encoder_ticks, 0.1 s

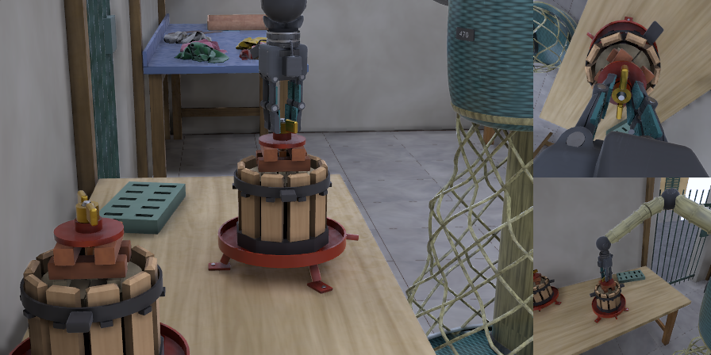R joints 116 9 55 93 -62 -61 -19, 731 113 1024, 0 0 -100, 100 -4 0, 30. Torso joints 718. Base. Camera 1421 1436 1363, -42 -86 -29, -90 44 0
3369,2149,2670,3109,1337,1355,1831,30,718,0,0,2048

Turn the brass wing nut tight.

3368,2149,2670,3108,1337,1355,1829,48,718,0,0,2048
